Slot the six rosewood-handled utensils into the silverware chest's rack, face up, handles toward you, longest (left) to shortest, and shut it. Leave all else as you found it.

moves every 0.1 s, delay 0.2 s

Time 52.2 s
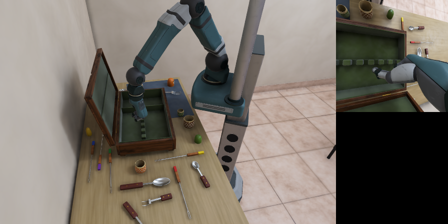C540 R457676441444578529563562454000t565536614i520543618m505540564e521561476

R500499501 B523501547
B516501533
B509501518
R500500501
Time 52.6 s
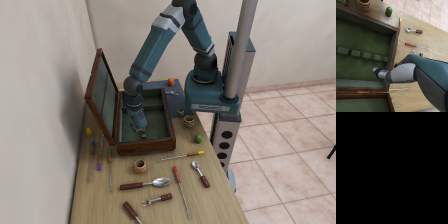C540 R456677424440578518570562466000t565536614i520543618m505540564e513561469

hold
R500500501
hold
hold
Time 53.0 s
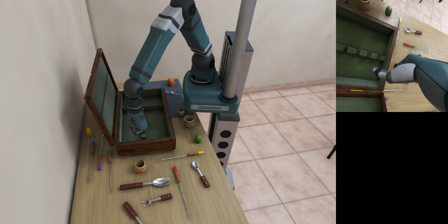C540 R456676420439578516571562468000t565536614i520543618m505540564e512561468

hold
hold
R509509476500495500500 B500500500
R519518452500489500500
